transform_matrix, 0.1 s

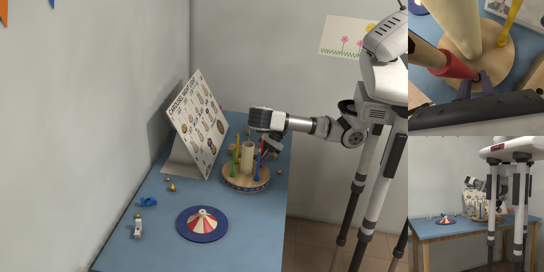R 577 -130 873, 41 40 -82, 70 -71 0, 22. Base. Camera 508 1432 1912, 18 -84 -51, -97 -23 3
matrix: 0.582 0.703 0.409 0.577 0.576 -0.711 0.403 -0.130 0.574 0.002 -0.819 0.873; gripper: 0.022
base: 0.000 0.000 0.000

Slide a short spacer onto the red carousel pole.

matrix: 0.586 0.703 0.403 0.576 0.574 -0.711 0.406 -0.131 0.572 -0.007 -0.820 0.872; gripper: 0.034
